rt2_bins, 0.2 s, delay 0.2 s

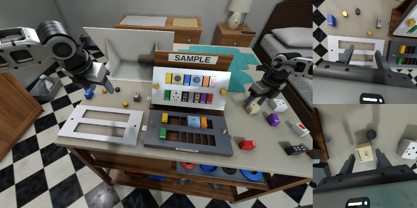R 467 -500 44, 0 0 -100, 12 -99 0, 62. L 507 127 179, 31 -14 -94, -39 -92 0, 62. Base. Head -8 48. Camera 118 -11 507, 66 -9 -75, -14 -99 0

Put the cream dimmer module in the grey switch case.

0 128 128 127 128 128 128 112 128 128 128 128 128 128 110 128 128 128 128 128
